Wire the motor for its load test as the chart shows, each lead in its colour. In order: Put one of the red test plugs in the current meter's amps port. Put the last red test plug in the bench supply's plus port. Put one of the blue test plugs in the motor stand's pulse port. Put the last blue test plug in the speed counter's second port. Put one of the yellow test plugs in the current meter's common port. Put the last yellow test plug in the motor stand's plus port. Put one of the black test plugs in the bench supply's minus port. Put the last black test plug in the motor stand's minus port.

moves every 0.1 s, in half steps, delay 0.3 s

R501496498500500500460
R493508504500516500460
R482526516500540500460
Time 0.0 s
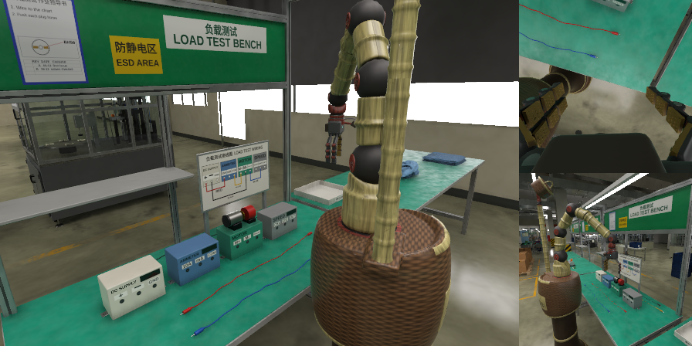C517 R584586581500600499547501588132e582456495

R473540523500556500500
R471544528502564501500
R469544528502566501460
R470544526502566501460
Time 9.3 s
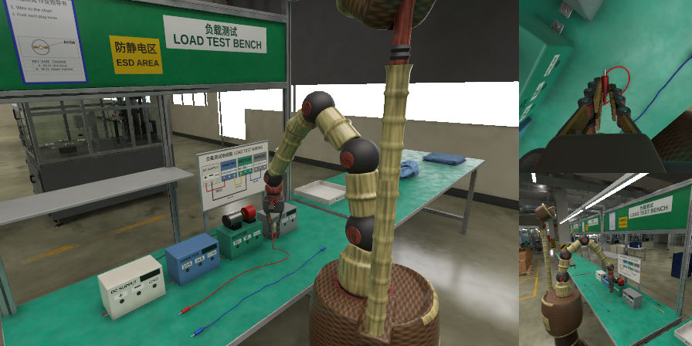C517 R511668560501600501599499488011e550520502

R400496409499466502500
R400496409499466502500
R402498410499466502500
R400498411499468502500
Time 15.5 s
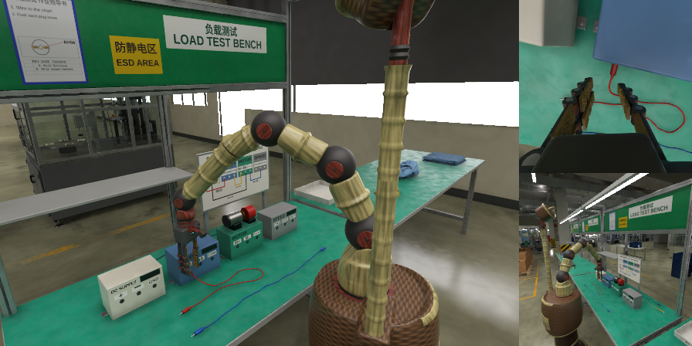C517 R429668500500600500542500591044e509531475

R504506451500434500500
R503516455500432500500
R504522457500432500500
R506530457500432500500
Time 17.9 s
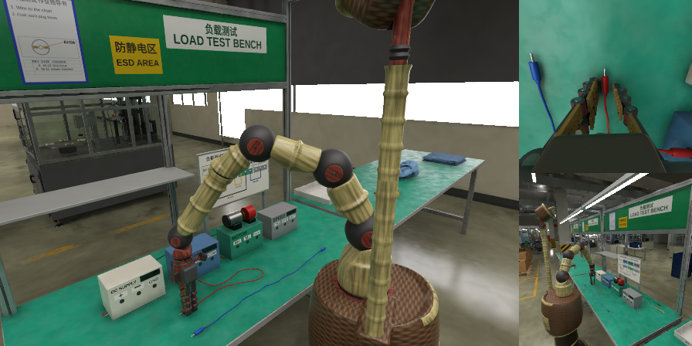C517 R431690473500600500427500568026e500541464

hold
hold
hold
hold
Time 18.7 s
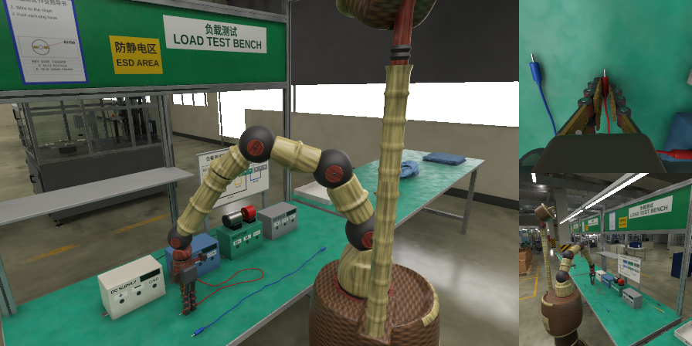C517 R431691473501600500427501568012e500541464

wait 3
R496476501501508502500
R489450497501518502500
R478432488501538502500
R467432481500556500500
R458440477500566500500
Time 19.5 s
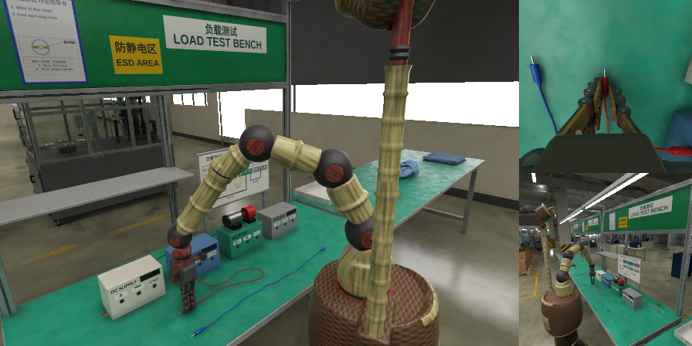C517 R429687473500600500431500573012e501539464

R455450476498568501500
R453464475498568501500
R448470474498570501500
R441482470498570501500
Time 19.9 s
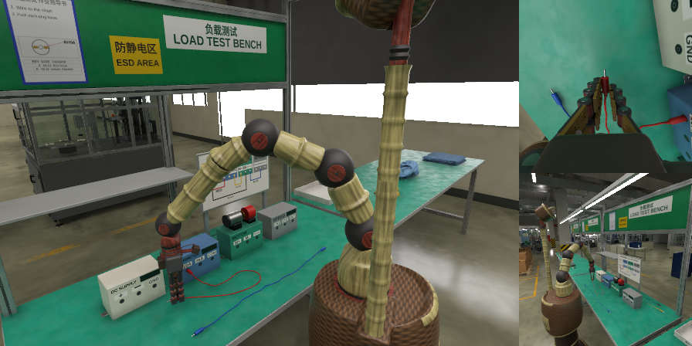C517 R422675469500600501464499593013e502536461

R434492468498568501500
R431502466500568500500
R431506464501568502500
R434508468499570502500
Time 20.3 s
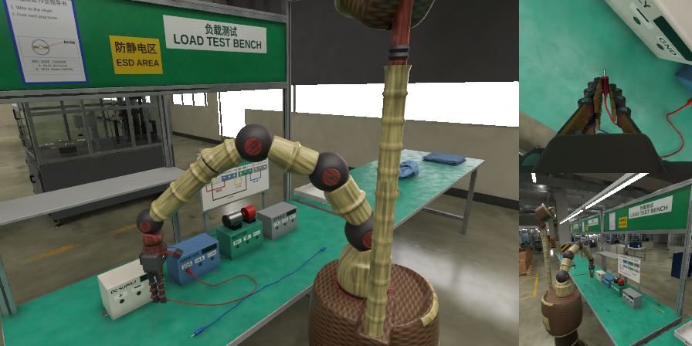C517 R408671462501600500520500598011e495542458

R437508477499566504500
R440512495499548502500
R448516514499528502500
R459514525499512502500
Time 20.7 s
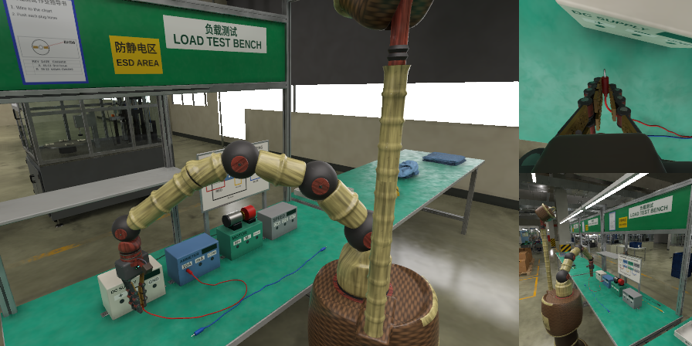C517 R395673456501600500560499580011e488550455

R475510526
R488502516501500502500
hold
hold
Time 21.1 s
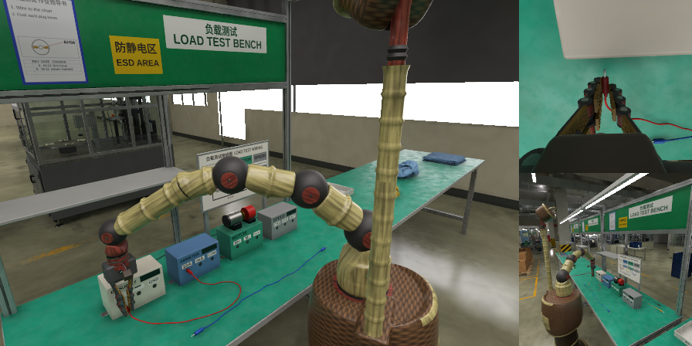C517 R384677458501600500574500568011e481561456

hold
hold
hold
R498496509494502495500
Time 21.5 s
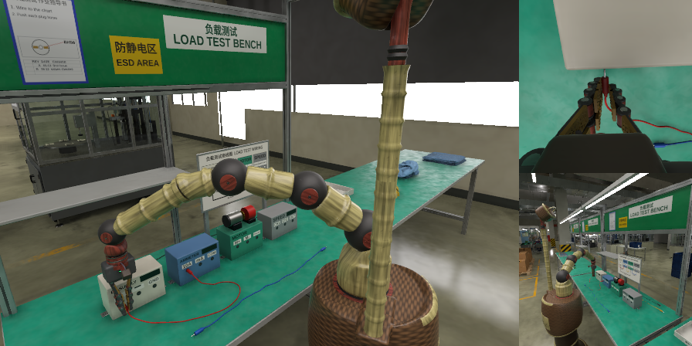C517 R383678459500600500574500568011e480563457

R494496516491502492500
R493496519
R495496512498500499500
R495492510
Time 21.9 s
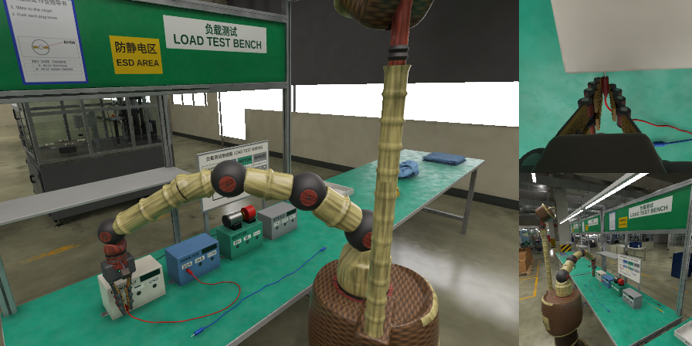C517 R382678461503600497574500567011e478567459

R493492511
R490492516
R485490521503500503500
R482488524
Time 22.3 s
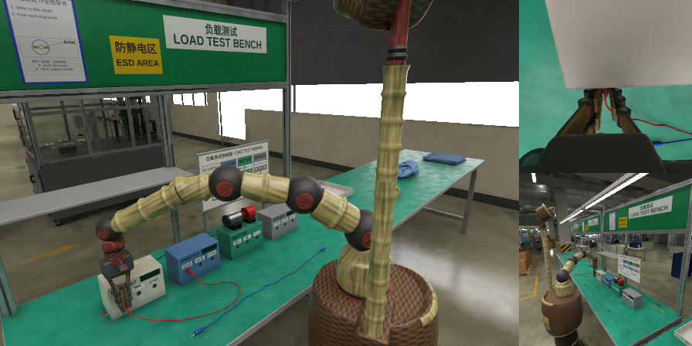C517 R380678463504600496574500567011e477570460

R480488525504500505500
R482490522
R486494517
R494496508
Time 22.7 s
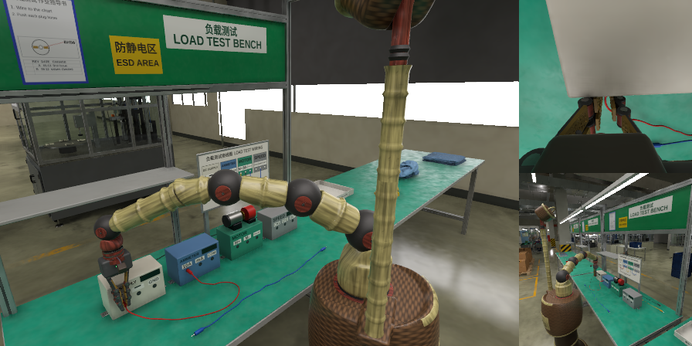C517 R379678465503600497574499568011e476572461

R504498499496502499500
R506498498
R506496500497500497500
R504496501
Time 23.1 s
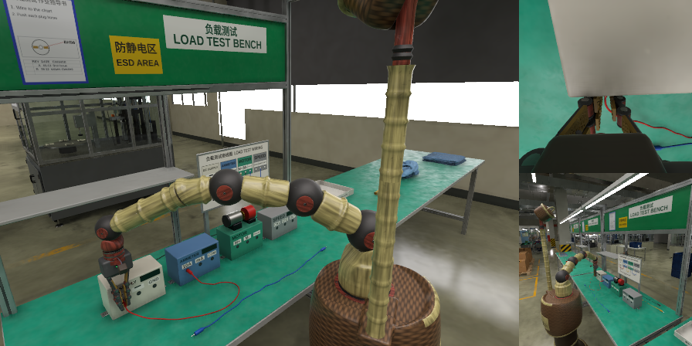C517 R379678465502600498574500567012e476572461

hold
R504498501497502497514
hold
hold
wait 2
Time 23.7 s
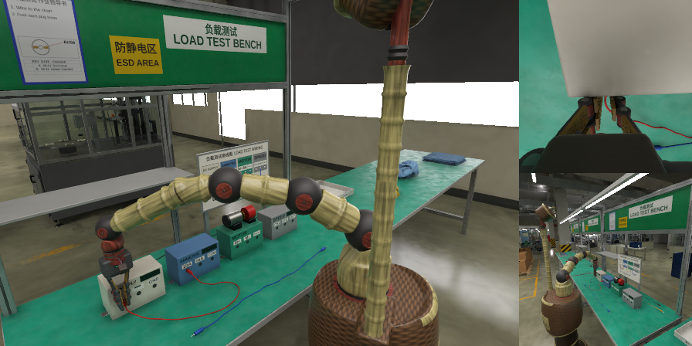C517 R379678465503600497574500567011e476570460

R504496501
R504490501498500501518
R511470497500498500500
R520448492500492500500
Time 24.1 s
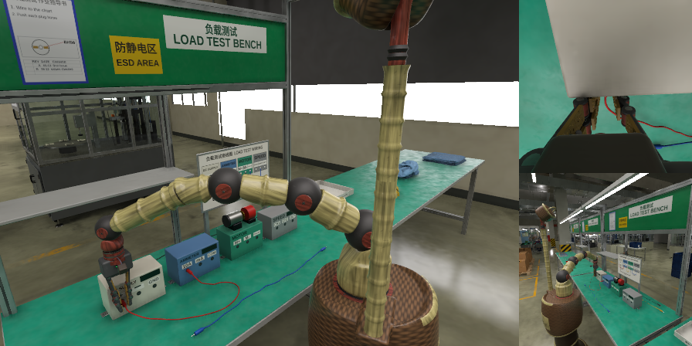C517 R379678465504600496574500567025e476571461

R536448487501472502500
R549462489502452501500
R563476487503440503500
R575484484503436503500
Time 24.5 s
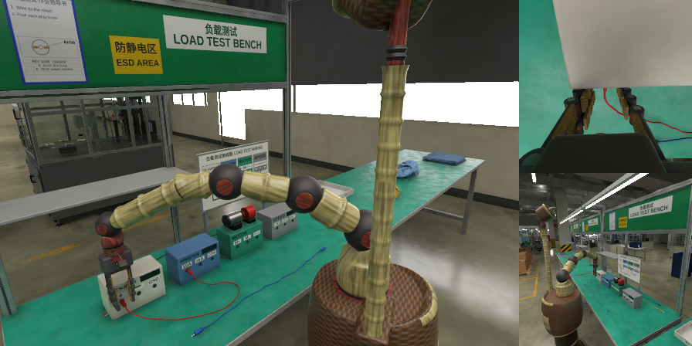C517 R380673464504600496573500569043e478566460

R585490483503436503500
R588494482503438503500
R587496482501438504500
R585498483499436504500
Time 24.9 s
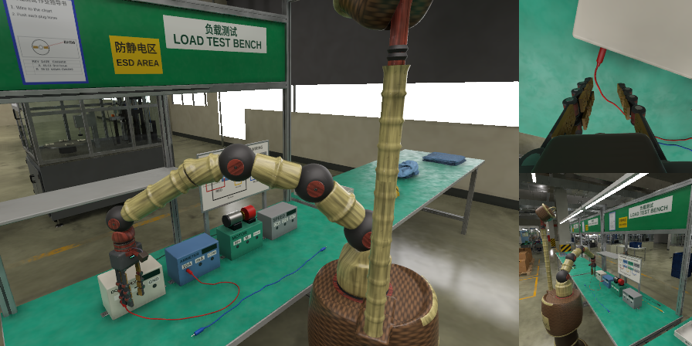C517 R392668461502600499540500592043e487551458

R583498483499434504500
R583498483499434502500
R581498484499434502500
R579504485499436502500
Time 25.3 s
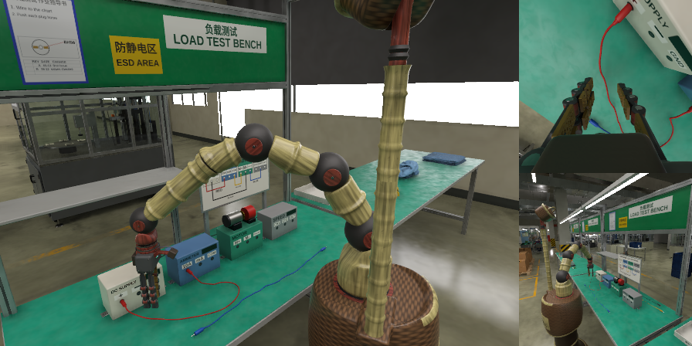C517 R410667457498600500494500600043e500537455

R579514485499444502500
R576522483499454502500
R575534484498472501500
R573540484
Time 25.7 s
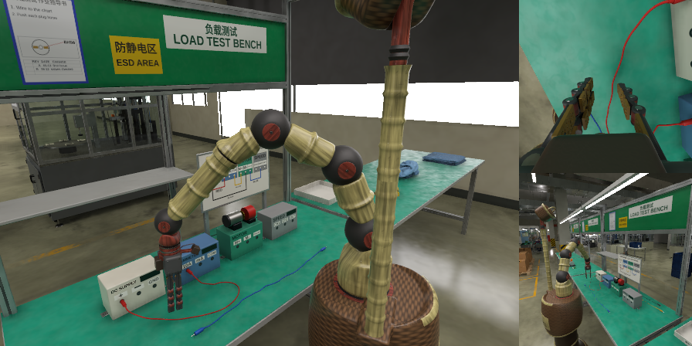C517 R427668453495600497448500586043e511528454

R558536491
R538524495500500500500
R518512497
R506502498
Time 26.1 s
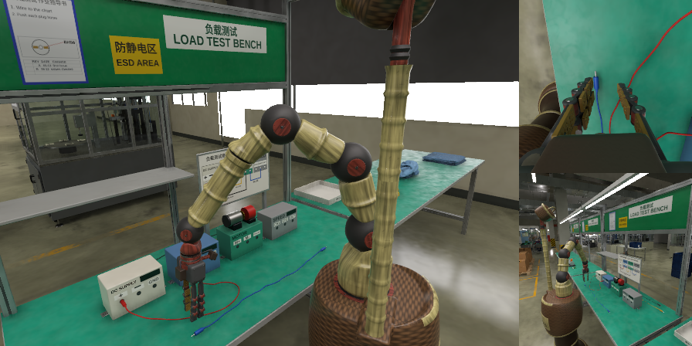C517 R443675450495600495431500572043e516526453

hold
hold
hold
hold
